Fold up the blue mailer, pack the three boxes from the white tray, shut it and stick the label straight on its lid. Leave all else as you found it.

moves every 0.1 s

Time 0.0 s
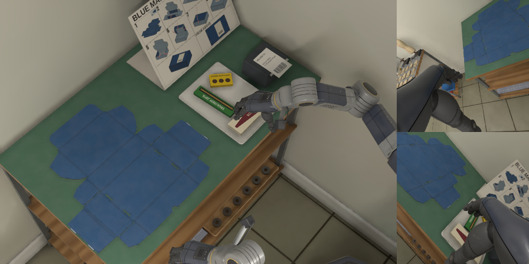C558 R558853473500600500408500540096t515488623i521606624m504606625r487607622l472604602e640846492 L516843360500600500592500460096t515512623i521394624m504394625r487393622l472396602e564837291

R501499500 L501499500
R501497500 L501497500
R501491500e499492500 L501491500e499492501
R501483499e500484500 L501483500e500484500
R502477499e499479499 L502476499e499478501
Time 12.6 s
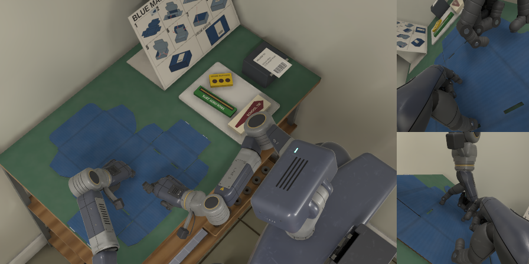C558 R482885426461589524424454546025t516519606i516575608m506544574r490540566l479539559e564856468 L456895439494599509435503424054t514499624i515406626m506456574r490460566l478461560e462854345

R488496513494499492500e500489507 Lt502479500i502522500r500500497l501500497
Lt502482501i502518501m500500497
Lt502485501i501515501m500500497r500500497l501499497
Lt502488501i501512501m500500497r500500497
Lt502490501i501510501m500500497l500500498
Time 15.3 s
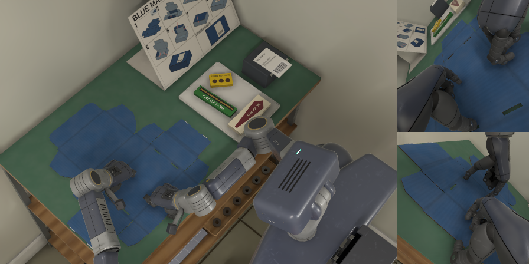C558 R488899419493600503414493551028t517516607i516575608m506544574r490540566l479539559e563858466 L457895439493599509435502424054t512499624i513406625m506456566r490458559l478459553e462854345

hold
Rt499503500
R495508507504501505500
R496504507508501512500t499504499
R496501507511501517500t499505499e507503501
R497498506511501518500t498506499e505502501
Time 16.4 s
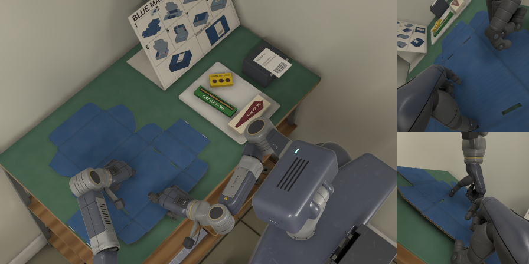C558 R487894420459588525425452545028t516517607i516575608m506544574r490540566l479539559e565860465 L457895439493599508435502424053t512498625i512406625m506456566r490458559l478459553e462854345

R496499505501501502500t499507498 Lm500500501r500500501l501500501
Rt499507498 Li503505501
Lt504497501i503504501m500500502
R494493507503501505500t499507498 Lt504498501m500500502r500501502l500501502
R492484509506501510500 Li503503501m500500503
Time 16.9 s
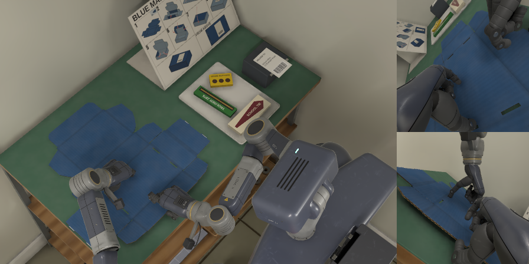C558 R487893420458587526426450545027t516518606i516575608m506544574r490540566l479539559e565860465 L457895439494599509435502424053t511499624i512406625m506456568r490458560l479459554e462854345

R489481512504501507500 Lr500501502l500501502
R485482515498501497500e498487508 Lt505500501i504503501m500500502r500500502l501500502
R480487522493501489500e499484511 Lm500500502
R476492528492501486500t500505499e500483511 Li504503501r500500502
R480496524494500489500 Lt506498500i504505501
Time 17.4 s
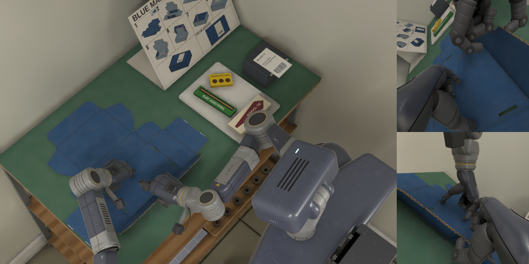C558 R480886428465591522423458547024t516521605i516575608m506544574r490540566l479539559e564854469 L456895439493599509435502424054t509499624i511405625m506456572r490459564l479460558e462854345

R490496512497500495500t500503500 Lt506496500i504506501m500500499r500500499l500500499
Li503507502m500500497r500500498l500500498
Rt499502500 Lt505497501i503506502
Lt505498501i503505501m500500499
R494501512498500498500t499501500 Lt505499501i503504501m500500501
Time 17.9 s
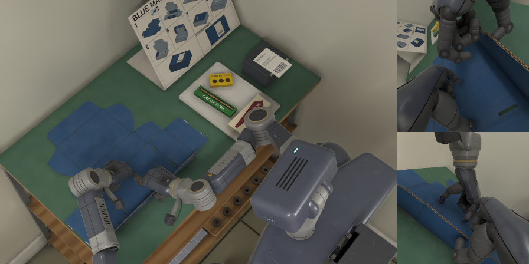C558 R478885430469593519421463549024t517521606i516575608m506544574r490540566l479539559e563853470 L456895439494599509435502424053t510499624i511405625m506456569r490459562l479460556e462854345

R486503526496499493500 Lr500500501l500500501
R482506534495499491500t498501501 Lt506500501m500500502
R483508534495500493500e504490507 Li504503501r500500502l500500502
R484511530497501494500t497501500 Lm500500502
R488509515i499508501
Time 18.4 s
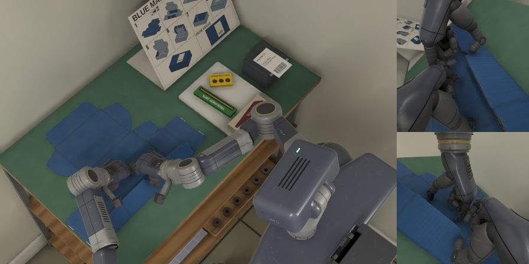C558 R473888444479597512418475551022t516519607i517569606m506544574r490540566l479539559e567849473 L456895439495600507436502423052t510497624i511404625m506456572r490459564l478460558e462853346

R502502502498499496500i499510502
R519495496497499494500i498511503 Lr500500501
R531493497498499494500t499500500e516495509
R538493501i500501500e525497511 Ll501500501
R538494505t500499500i501497499e531500511 Lm500500501
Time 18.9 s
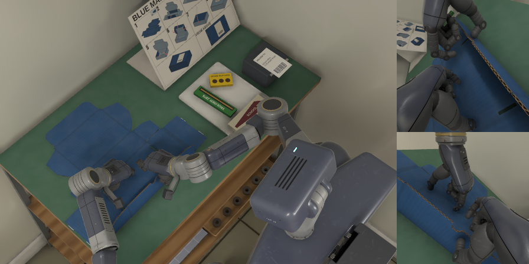C558 R484886443485598509416482551027t515520606i516580609m506544574r490540566l479539559e574849476 L456895439493599508435502424053t510498624i511405624m506456573r490459565l479460558e462854345

R534495507i500496499e531500509
R524497506t501499500
R511498503i500498500
Ri500499500
hold
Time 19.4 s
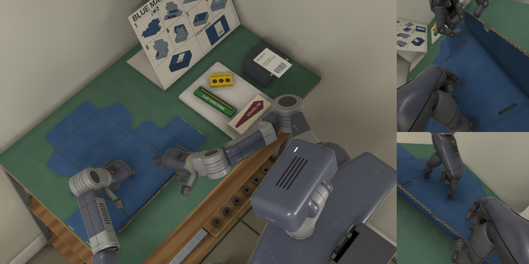C558 R494885445485598509416483551026t516519606i516575608m506544574r490540566l479539559e584849479 L456895440493599509435502424053t510499624i511405624m506456573r490459565l479460559e462854345

Rt501499500i500501500
R500487505501494499500t500492507i499509509
R502466512503485496500t500488514i499518518
R515461515505479495500t497484516i499515515e528464516
R534473512505477495500t499489510e549469512
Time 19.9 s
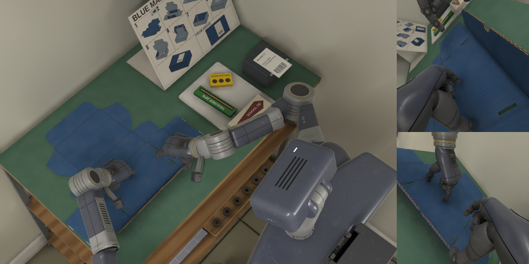C558 R499872450489599512405486529050t515504622i515593625m506544574r490540566l479539559e590839483 L456895440493599509435502424053t510499624i511405624m506456573r490459565l479460559e462854345

R546489511505477495500t502494504e564480504
R550501513505477495500t501499501e572486495
R548514516505477495500t500499500
R542525519504477495500
R535534519504477495500
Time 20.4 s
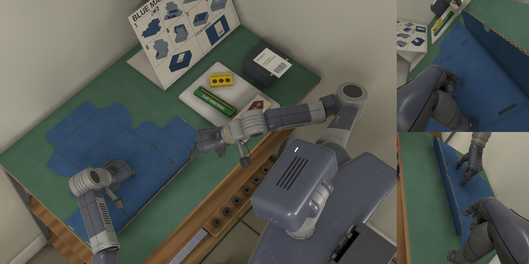C558 R524878458492598517401494485053t515500624i515593625m506544574r490540566l479539559e625832478 L456895440493599509435502424053t510499624i511406624m506456573r490459565l479460559e462854345

R530540518505477495500
R512533521504482496500
R487517526e483498509
R469502524501498499500
R461489518
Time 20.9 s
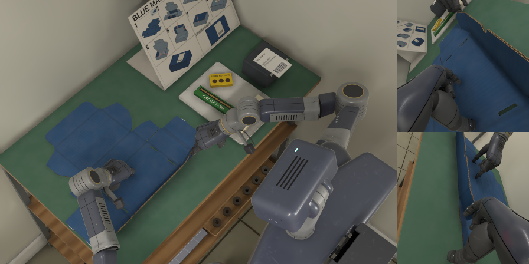C558 R521888470493598519406500465053t515500624i515592626m506544574r490540566l479539559e627831478 L456895440493599509435502424053t510499624i511406624m506456573r490459565l479460559e462854345

R460484504i500501500
R461485488
R468491474e462491510
R477498464i500502499
R490506459
